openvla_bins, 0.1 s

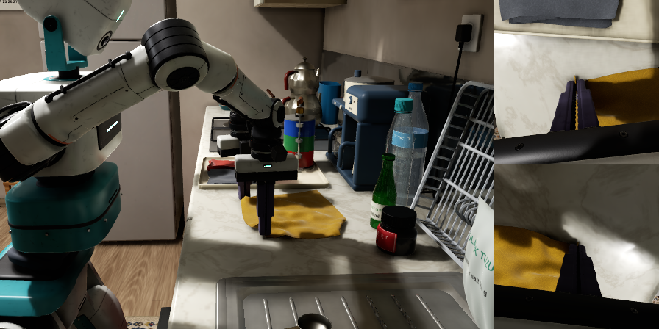R 39 141 1000, 0 96 29, -99 3 -12, 2. L -7 83 1219, 2 95 30, 97 -10 23, 5. Base. Camera 446, 0 -96 -29

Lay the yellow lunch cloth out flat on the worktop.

128 128 128 128 128 128 3 128 128 128 128 128 128 6 128 128 128
